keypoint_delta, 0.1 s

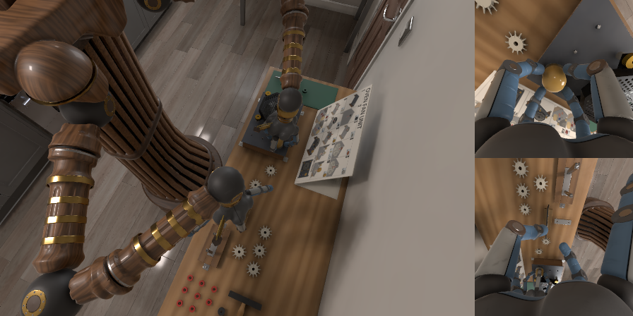R -34 802 168, 0 100 0, -49 0 87, 40, tips 0 -30 179, 144 0 159, 0 30 179, -146 0 157. L 164 960 515, 0 100 0, -88 -1 47, 58, tips 0 38 179, 39 0 179, 0 -39 179, -38 1 178. Base. Camera 1938, -2 91 41, 100 2 0

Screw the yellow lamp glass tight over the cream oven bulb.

R500500500498500504503500496t500500500i502500498m500500500r500500500 L501501500486499470512500531t500500500i500500500m501500500r500500500
